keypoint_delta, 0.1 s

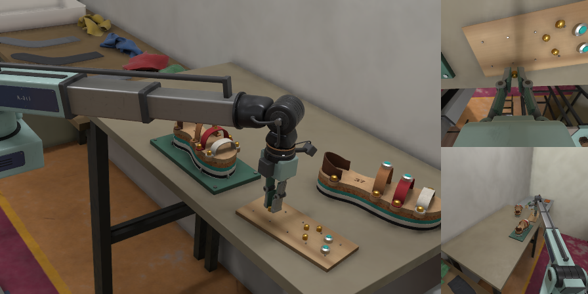R 172 730 1078, 0 100 0, 60 0 -80, 11. Base. Camera 795, 3 48 88, 100 -7 0

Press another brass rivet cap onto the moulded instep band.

R476473558507500492493500510 B500500500
